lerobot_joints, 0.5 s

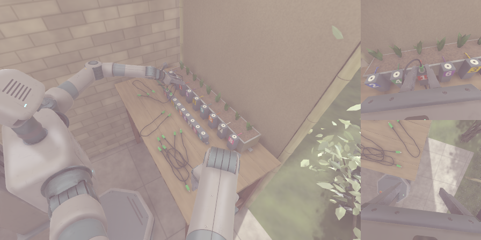R joints -4 115 15 124 -63 84 -143, 406 -445 260, 0 0 -100, 0 -100 0, 128. L joints 80 49 -88 87 -137 39 51, 872 329 123, 83 -13 -54, -15 -99 0, 30. Torso joints 634. Base. Camera 213 -559 885, 40 56 -73, 80 -60 -1
{"right_j1.pos": -3.9, "right_j2.pos": 115.5, "right_j3.pos": 15.2, "right_j4.pos": 123.7, "right_j5.pos": -63.0, "right_j6.pos": 84.3, "right_j7.pos": -143.4, "right_grip.pos": 100, "left_j1.pos": 80.5, "left_j2.pos": 49.3, "left_j3.pos": -87.6, "left_j4.pos": 87.3, "left_j5.pos": -137.2, "left_j6.pos": 39.0, "left_j7.pos": 51.0, "left_grip.pos": 24, "t1.pos": 633.5, "forward.pos": 0.0, "left.pos": 0.0, "turn_left.pos": 0.0}

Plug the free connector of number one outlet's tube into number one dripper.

{"right_j1.pos": -3.9, "right_j2.pos": 115.3, "right_j3.pos": 15.0, "right_j4.pos": 123.9, "right_j5.pos": -63.2, "right_j6.pos": 84.3, "right_j7.pos": -143.3, "right_grip.pos": 100, "left_j1.pos": 83.7, "left_j2.pos": 53.5, "left_j3.pos": -86.9, "left_j4.pos": 94.3, "left_j5.pos": -134.5, "left_j6.pos": 43.3, "left_j7.pos": 50.5, "left_grip.pos": 24, "t1.pos": 634.6, "forward.pos": -0.1, "left.pos": -0.1, "turn_left.pos": 0.0}
